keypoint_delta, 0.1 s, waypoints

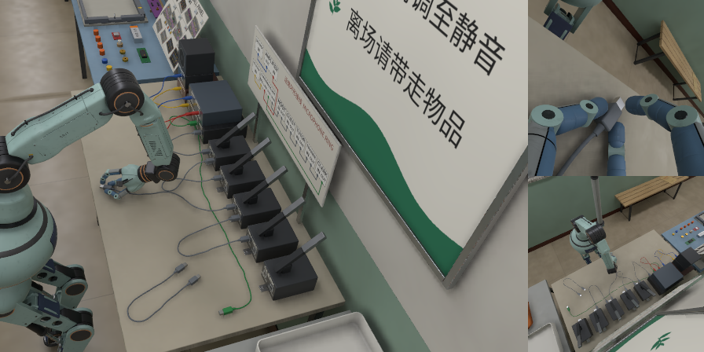R -367 1339 1292, -82 56 10, -18 -42 89, 22, tips 0 -18 146, 17 10 147, -17 10 146. Base. Camera 1358, 9 69 72, 99 -13 0

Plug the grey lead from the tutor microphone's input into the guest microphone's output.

R500504500498496509502504491t500501500i496498498m503498499 B500500500
